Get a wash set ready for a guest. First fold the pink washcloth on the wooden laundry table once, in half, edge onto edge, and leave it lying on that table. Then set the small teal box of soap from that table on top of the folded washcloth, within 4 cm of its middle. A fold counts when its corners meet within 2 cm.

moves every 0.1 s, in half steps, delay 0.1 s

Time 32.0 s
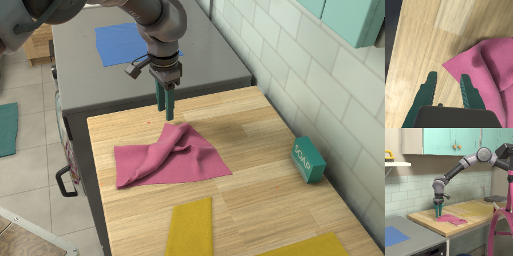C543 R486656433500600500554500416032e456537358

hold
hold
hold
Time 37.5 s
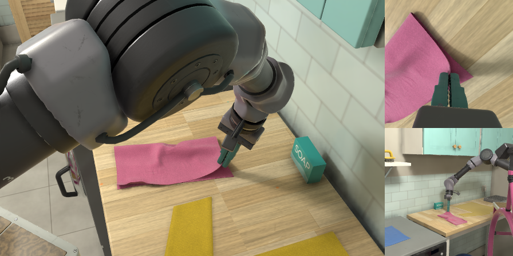C543 R520660396479597513581525447002e493539322

R504510488
R506514483
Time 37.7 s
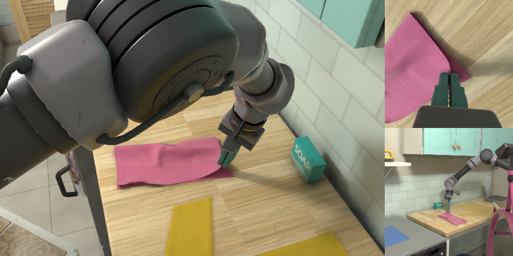C543 R520661395479597513581525447002e493539322

R505512485500500500526
R503508490
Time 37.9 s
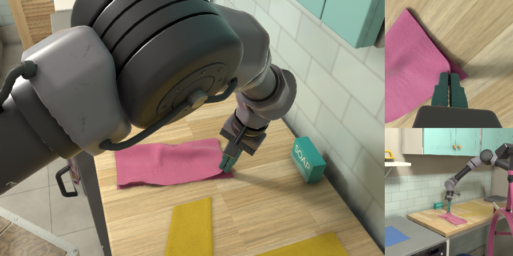C543 R521663393479597513581525446002e494541321

hold
hold
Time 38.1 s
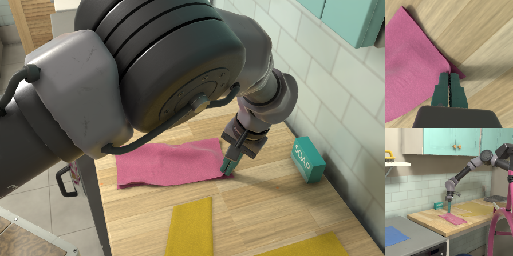C543 R522664393479597513581525446017e494541320

hold
hold
R498498499501500498500
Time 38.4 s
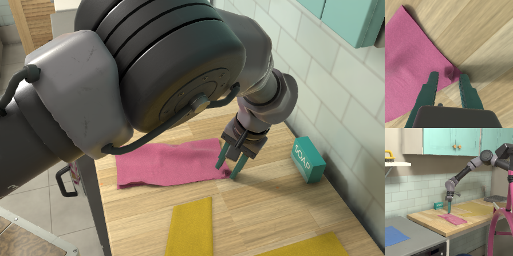C543 R522664393479597513581525447028e494541320

R504498496497500492500
R509498491490500484500
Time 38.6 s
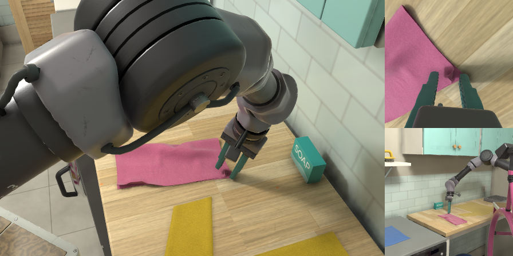C543 R522664393480597513581524447028e494541320

R514500489484500478500
R519502485481500475500
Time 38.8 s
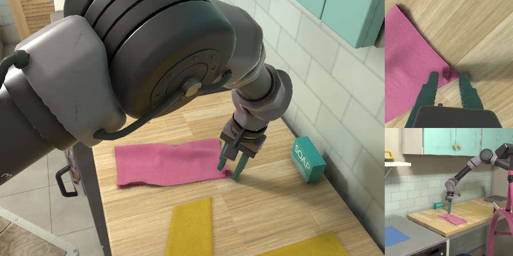C543 R524664391489599508583514446028e490538325

R520502483482500473500
R518500487485500477500
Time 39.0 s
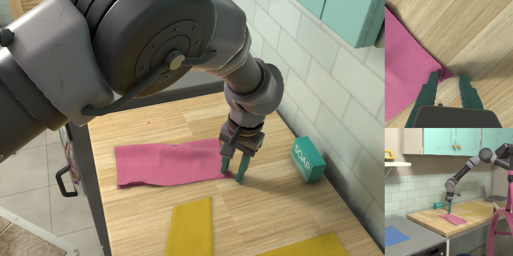C543 R526665390496600503583505445028e488537327

R511502492491500487500
R502504496
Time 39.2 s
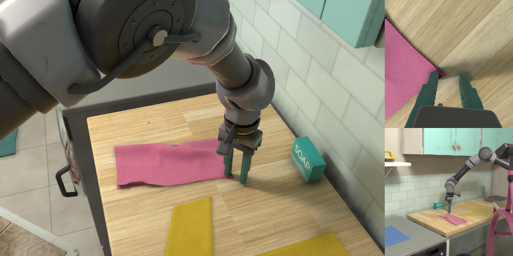C543 R527665389503600498584496445028e484535332

R499502497
hold
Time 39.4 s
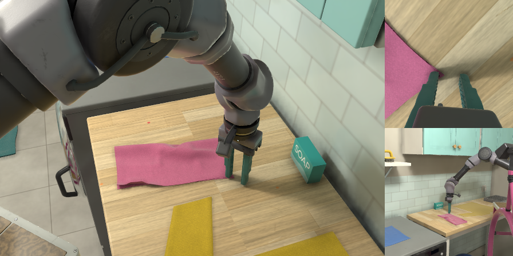C543 R528666389504600497584495445028e483535333

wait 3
R498484499500498500500
R504470497501492498505
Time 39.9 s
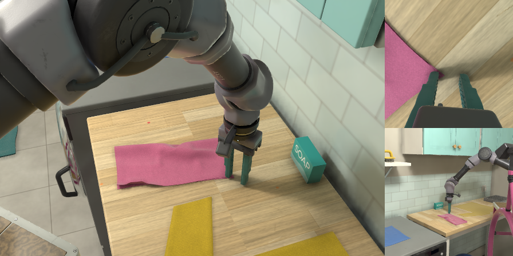C543 R528666389504600497584495445028e483535333

R522470488499482497500
R538480479499472497510
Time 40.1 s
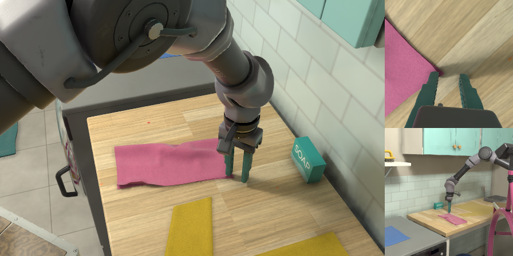C543 R528663389504600498585495447028e483534332

R551492474499466497500
R556496474500464496505
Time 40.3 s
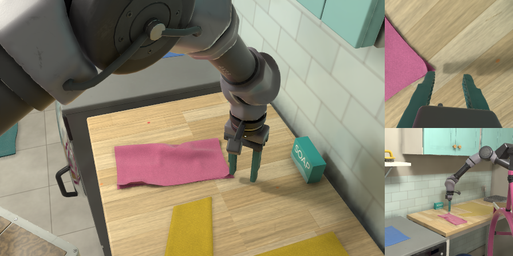C543 R532661387505600498589494456038e484533330

R559500472498462495500
R559498472498462495505
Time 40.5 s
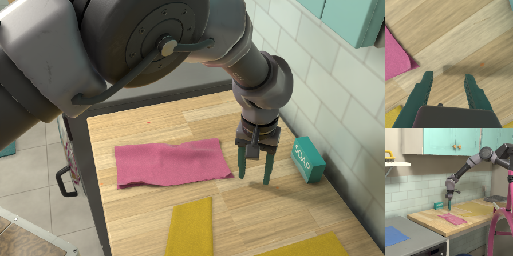C543 R538661384507600498594493468043e487535327

R558500473500462496500
R559500476500464496505
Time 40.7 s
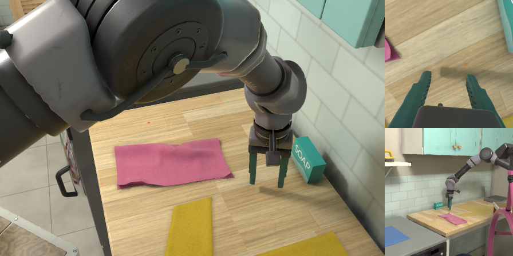C543 R546661381509600499598491485048e492538322

R563500482500464496500
R566498493500464496505
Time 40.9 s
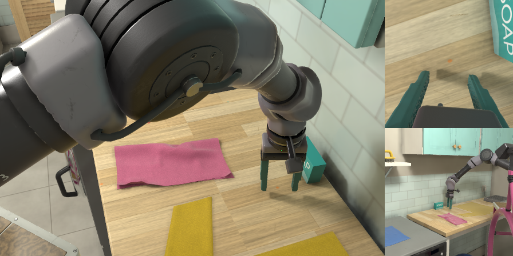C543 R551661379510599500599490495053e493539321

R581500503500466496500
R586500516500470496500
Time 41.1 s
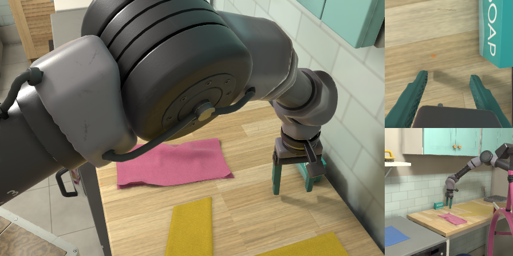C543 R558661378511599501599489508058e496543318

R571500518500478496500
R543498517501486498500
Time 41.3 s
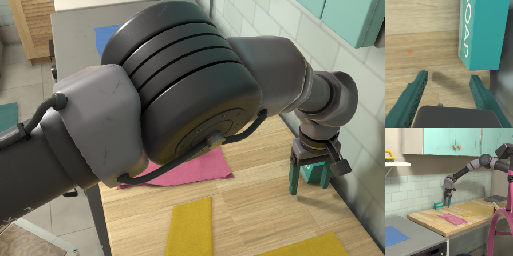C543 R568662379512599503597487519058e499551319

R520496510501494498500
hold
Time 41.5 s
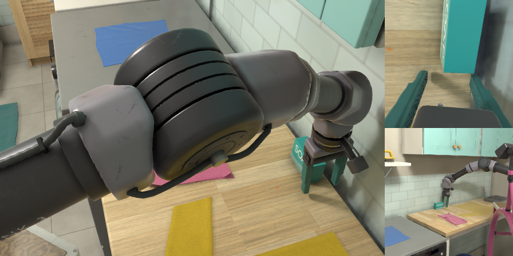C543 R573662381513599503596487525058e500557320

R500496500
hold
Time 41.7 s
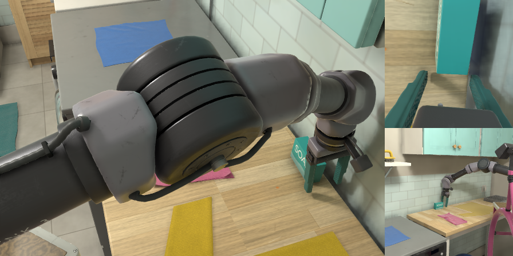C543 R574662382513599504596487525058e500558320

hold
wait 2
R493496514
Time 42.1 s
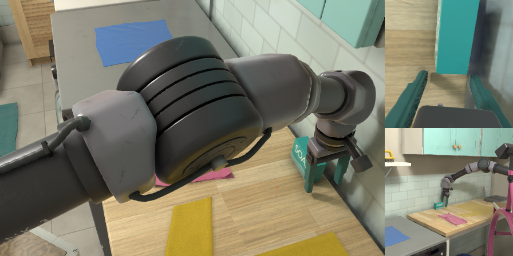C543 R574662382513599504596486525058e500558320

R489498535500500500493
R483500556
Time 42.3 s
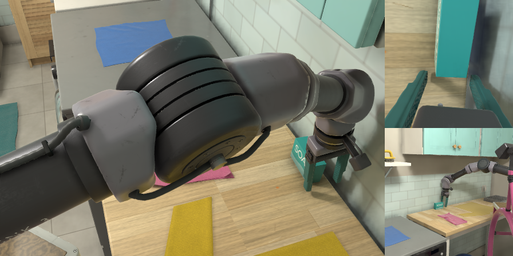C543 R573662384513599504596486525058e500558321

R479500568500500500488
R482498563
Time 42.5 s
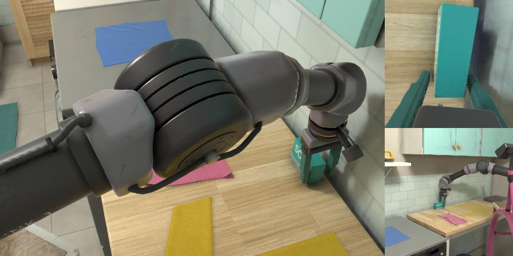C543 R572662390513599504596487525046e498561325

R486498545
R491498522
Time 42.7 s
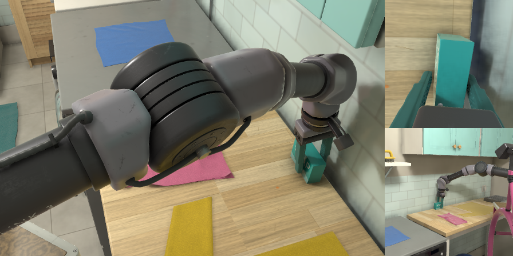C543 R570662396513599504596487525046e496565330

hold
hold
